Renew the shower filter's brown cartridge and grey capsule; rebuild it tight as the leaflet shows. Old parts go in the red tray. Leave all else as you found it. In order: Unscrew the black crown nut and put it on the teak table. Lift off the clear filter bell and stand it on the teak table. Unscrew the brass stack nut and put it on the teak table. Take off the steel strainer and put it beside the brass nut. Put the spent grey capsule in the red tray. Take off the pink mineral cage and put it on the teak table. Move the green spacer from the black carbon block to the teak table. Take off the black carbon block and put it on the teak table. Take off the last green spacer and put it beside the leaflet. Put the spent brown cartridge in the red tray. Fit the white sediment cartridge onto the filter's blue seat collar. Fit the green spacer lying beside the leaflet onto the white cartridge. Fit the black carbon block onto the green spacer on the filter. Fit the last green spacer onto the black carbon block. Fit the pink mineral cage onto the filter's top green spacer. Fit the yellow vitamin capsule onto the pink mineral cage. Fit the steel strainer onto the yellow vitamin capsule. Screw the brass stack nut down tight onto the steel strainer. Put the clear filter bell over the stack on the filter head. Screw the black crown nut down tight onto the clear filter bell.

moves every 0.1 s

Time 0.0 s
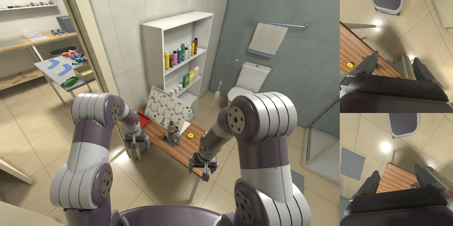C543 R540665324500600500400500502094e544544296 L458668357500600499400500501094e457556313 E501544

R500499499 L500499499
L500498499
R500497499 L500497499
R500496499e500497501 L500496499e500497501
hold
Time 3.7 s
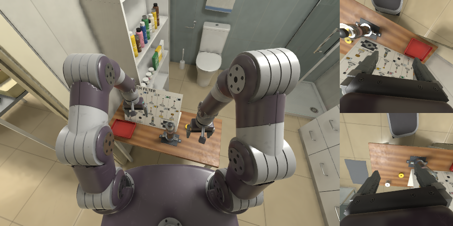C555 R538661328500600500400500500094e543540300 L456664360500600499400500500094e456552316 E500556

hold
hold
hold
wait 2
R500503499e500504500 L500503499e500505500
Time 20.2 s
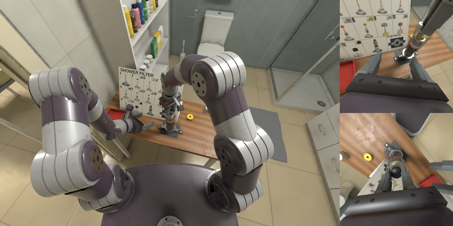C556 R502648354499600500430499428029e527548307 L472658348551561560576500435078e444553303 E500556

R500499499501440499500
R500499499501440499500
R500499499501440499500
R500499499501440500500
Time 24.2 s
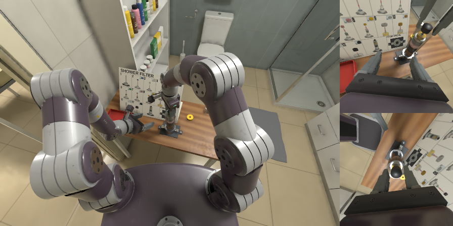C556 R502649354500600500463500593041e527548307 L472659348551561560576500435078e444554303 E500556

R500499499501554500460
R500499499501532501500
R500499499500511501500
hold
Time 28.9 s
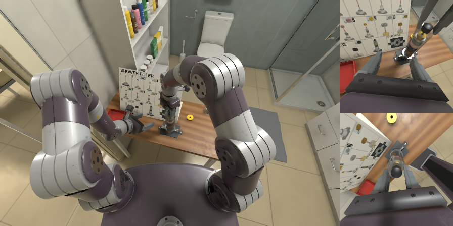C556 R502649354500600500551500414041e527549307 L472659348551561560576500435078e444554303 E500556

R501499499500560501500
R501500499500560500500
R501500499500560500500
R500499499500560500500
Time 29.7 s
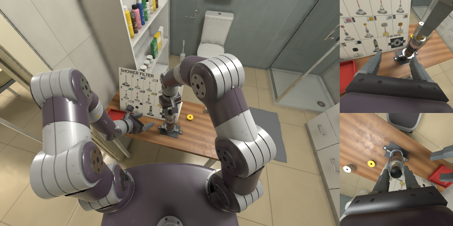C556 R502649354500600500405500470041e527549307 L472659348551561560576500435078e444554303 E500556

R501499499500560501500
R501499499500560500500
R500499499500560500500
R500499499500559501500
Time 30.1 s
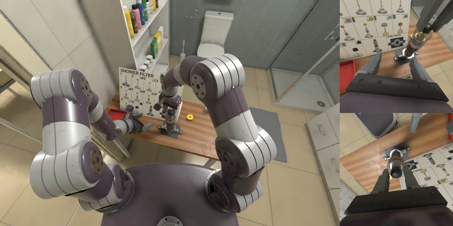C556 R502649354500600500417500556041e527549307 L472659348551561560576500435078e444554303 E500556

R501499499501559501500
R501499499501560500500
R500500499500558500460
R500500499500537500500
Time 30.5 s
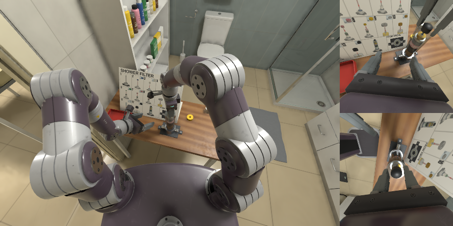C556 R502649354500600500490500600041e527549307 L472659348551561560576500435078e444554303 E500556

R501499499500514500500
hold
R501499499501497500500
R501499499501477500500
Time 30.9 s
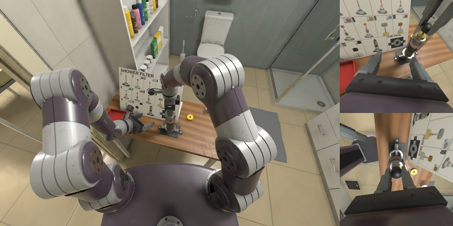C556 R502649354500600500501500600029e527549307 L472659348551561560576500435078e445554303 E500556

R501499499500454500500
R501499499500442500500
R501499499500441500500
R501499499500441500500
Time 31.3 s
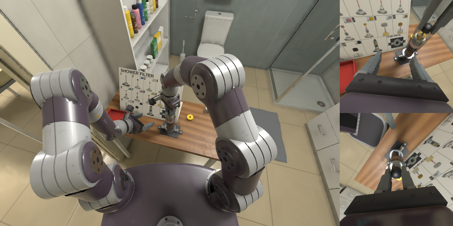C556 R502649354500600500431500573029e527549307 L472659348551561560576500435078e444554303 E500556

R501499499500440500500
R500499499500440499500
R500499500500440499500
R500499500500439499500
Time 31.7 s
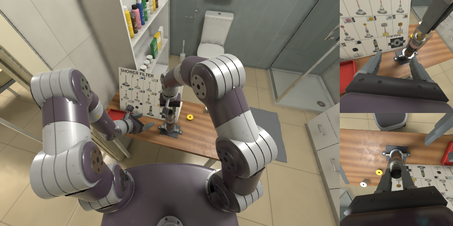C556 R502649354500600500400500492029e527549307 L472659348551561560576500435078e444554303 E500556

R500499500500440499500
R500499500500441499500
R500498499500440499500
R500498499500440499500
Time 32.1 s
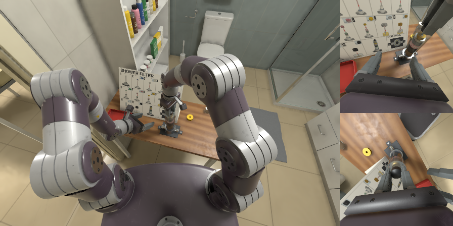C556 R502649354499600500444500417029e527549307 L472659348551561560576500435078e444554303 E500556

R499498499500439499500
R499498499501440500500
R499498499501440500500
R499498499500440500500
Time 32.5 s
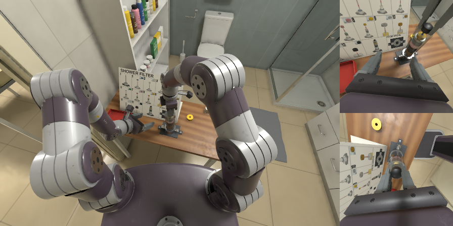C556 R502649354500600500530500405029e527549306 L472659347551561560576500435078e444554303 E500556

R499498499500440500500
R499498498500440500500
R499498498500440500500
R500498498500440500500
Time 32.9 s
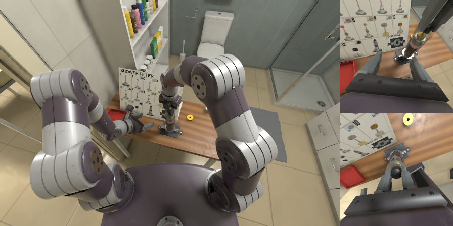C556 R502649354500600500593500464029e527549306 L472659347551561560576500435078e444554303 E500556

R500498498500443500500
R500498498500463500500
R500498498500486500500
hold
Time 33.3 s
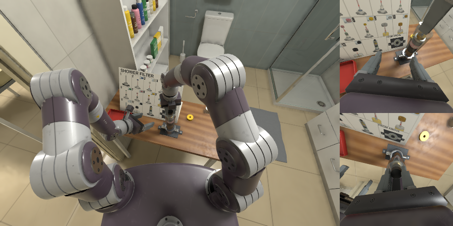C556 R502649354499600500598501518029e527549306 L472659347551561560576500435078e444554303 E500556

hold
R500498498500500500512
hold
hold
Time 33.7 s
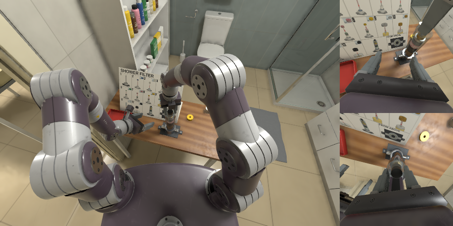C556 R502648354499600500598501519041e527549306 L472659348551561560576500435078e444554303 E500556

R501500499
R501500500500512500500
R501500499500535500500
R501499499500553500500
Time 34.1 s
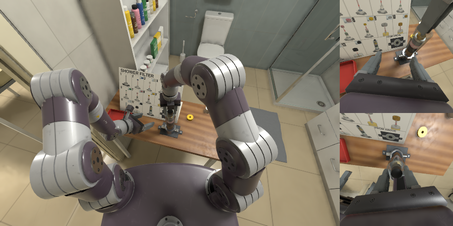C556 R502649354500600500600500496041e527549306 L472659348551561560576500435078e444554303 E500556

R500499499500559500500
R500499499500560500500
R501499499500560500500
R501499499501560500500
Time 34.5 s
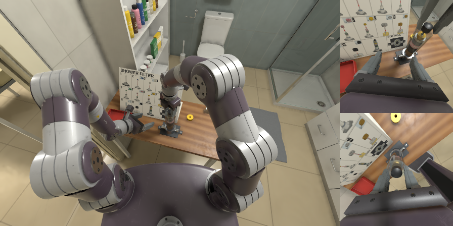C556 R502648354500600500560500420041e527549306 L472659348551561560576500435078e444554303 E500556

R501499499501560500500
R500499499500560500500
R501499499500560501500
R501499499500560501500
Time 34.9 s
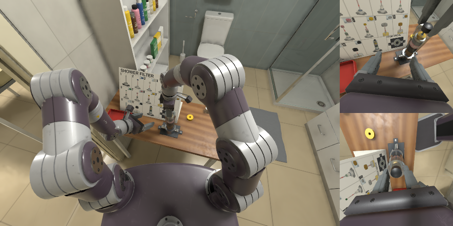C556 R502648354500600500475500403041e527549306 L472659348551561560576500435078e444554303 E500556

R501499499500560500500
R500499499500560500500
R500500499500560501500
R501500499500560501500
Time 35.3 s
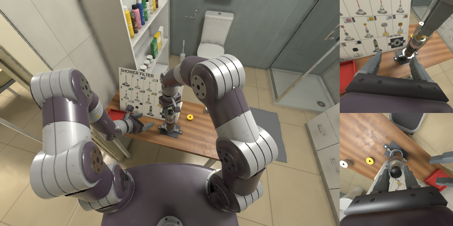C556 R502649354500600500409500460041e527549306 L472659348551561560576500435078e444554303 E500556

R501499499500560500500
R500499499501560500500
R500499499501560500500
R501499499500560501500
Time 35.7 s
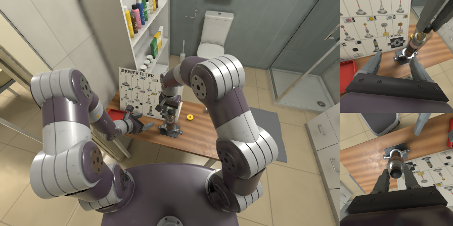C556 R502649354500600500411500546041e527549306 L472659348551561560576500435078e444554303 E500556

R501499499500560501500
R501499499500560500500
R500499499501560500500
R500499499501560500500
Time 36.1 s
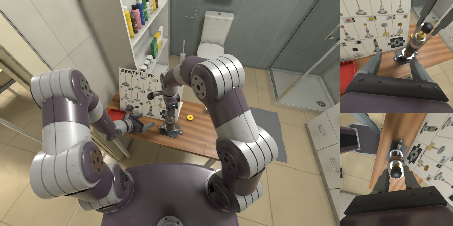C556 R502649354500600500481500598041e527549306 L472659348551561560576500435078e444554303 E500556

R501499498500560501500
R501499499500549501500
R501499499501526500500
hold
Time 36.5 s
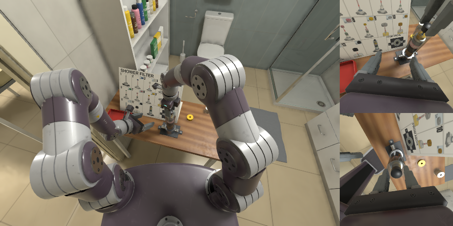C556 R502648354500600500546500589041e527549306 L472659348551561560576500435078e444554303 E500556

R500499499500500500500
hold
hold
R502500499500500500460
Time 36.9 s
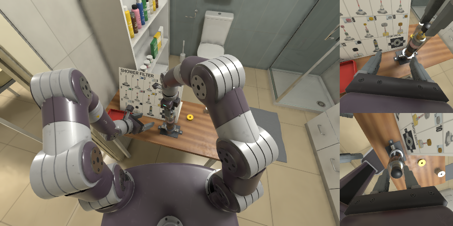C556 R502648354500600500547500588041e527549306 L472659348551561560576500435078e444554303 E500556

R502501499500496500500
R501500499500475500500
R501500499500452500500
R501500499500442500500
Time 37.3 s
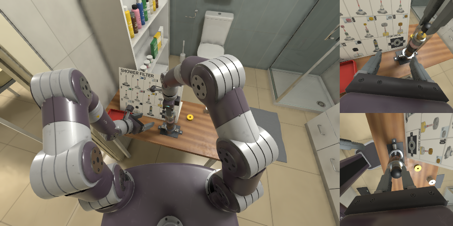C556 R502649354500600500523500597029e528549306 L472659348551561560576500435078e445554303 E500556

R502500499500440500500
R502500499500440499500
R501500499500440499500
R501500499500440500500
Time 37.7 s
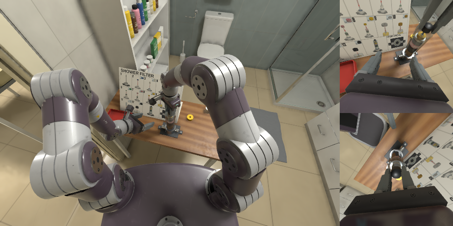C556 R502648354500600500430500571029e528549306 L472659348551561560576500435078e445554303 E500556

R501500500500440499500
R501500500500440499500
R501500500500440499500
R501500500500440499500
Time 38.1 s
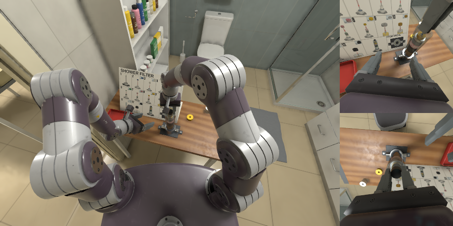C556 R502648354499600500400499490029e528549306 L472659348551561560576500435078e444554303 E500556

R501500500500440499500
R501500500500440499500
R501500500500440499500
R500499500501440499500
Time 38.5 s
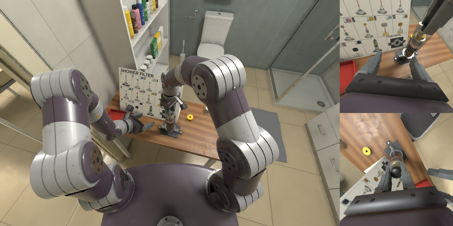C556 R502648354499600500446499416029e528549307 L472659348551561560576500435078e444554303 E500556

R500499500501440499500
R500499499501440499500
R500499499501440499500
R500499499501440500500
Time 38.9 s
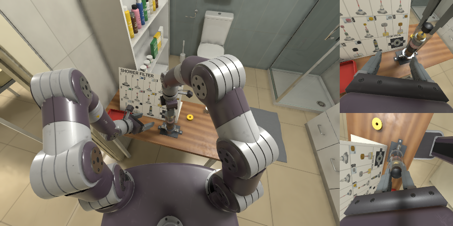C556 R502648354500600500532500405029e527549306 L472659348551561560576500435078e444554303 E500556

R500499499500440500500
R500499499500440500500
R500499499500440500500
R501499499500440500500
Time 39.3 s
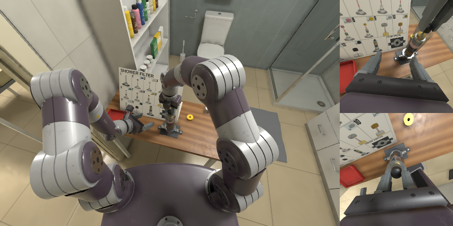C556 R502648354500600500594500466029e527549306 L472659348551561560576500435078e444554303 E500556

R501499499500444500500
R501499499500465500500
R500499499500487500500
hold
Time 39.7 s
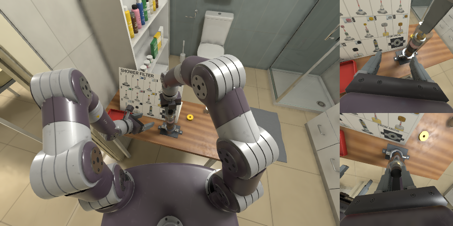C556 R502648354500600500598500519029e528549306 L472659348551561560576500435078e444554303 E500556

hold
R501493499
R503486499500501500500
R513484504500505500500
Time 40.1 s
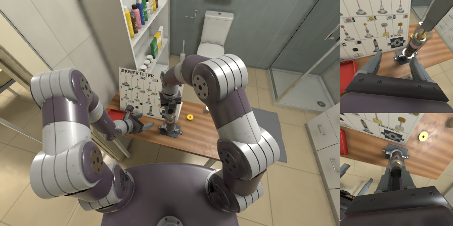C556 R502646354500600500598500519029e528548305 L472659348551561560576500435078e445554303 E500556

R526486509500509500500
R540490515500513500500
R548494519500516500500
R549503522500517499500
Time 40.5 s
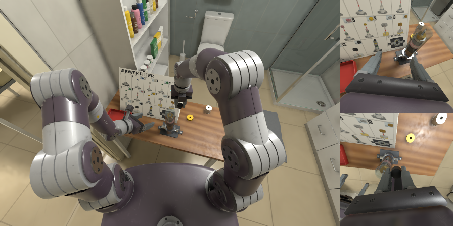C556 R517641361499600500600501501029e536546307 L472659348551561560576500435078e444554303 E500556

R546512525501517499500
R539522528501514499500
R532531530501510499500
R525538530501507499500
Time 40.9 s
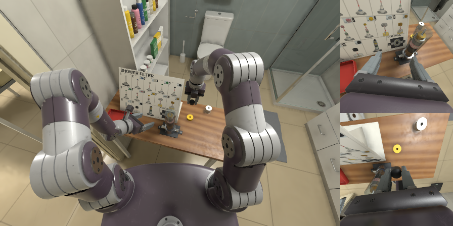C556 R534650373499600499598500481030e542554317 L472659348551561560576500435078e444554303 E500556

R519541529501505500500
R514544529501504500500
R511546528502503500500
R511546528502503499500
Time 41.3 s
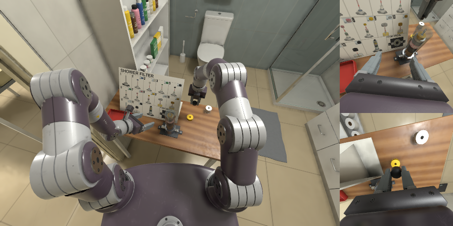C556 R541669385499600499597500474029e545571330 L472659347551561560576500435078e444554303 E500556

R510546528502503499500
R509548525502503500500
R508548521502503500500
R505542513
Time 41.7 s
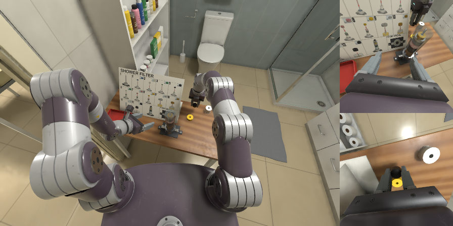C556 R544686395500600499596500471029e547593339 L472659347551561560576500435078e444554302 E500556

R501534505
R499522501
R499513499
hold
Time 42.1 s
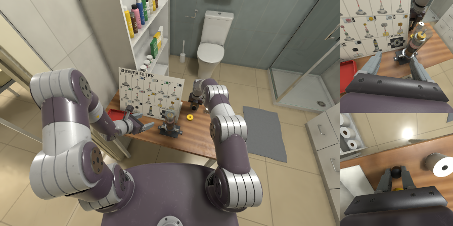C556 R545699398500600500595500470029e547603341 L472659347551561560576500435078e444554302 E500556

R500501499
hold
hold
R500501499500500500515 L506497499500501500500
R500500499 L513494499500502500500
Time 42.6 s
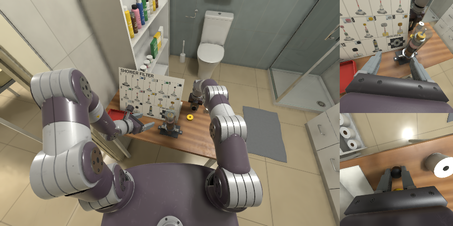C556 R545699398500600500595500470034e548604341 L473658347552561560576500435078e445554303 E500556

R500495499 L525490499500503500500
R500485499500501500506 L535486498500505500500
R500471497500504500500 L539483497500506500500
R501459494500509500500 L538483497500505500500
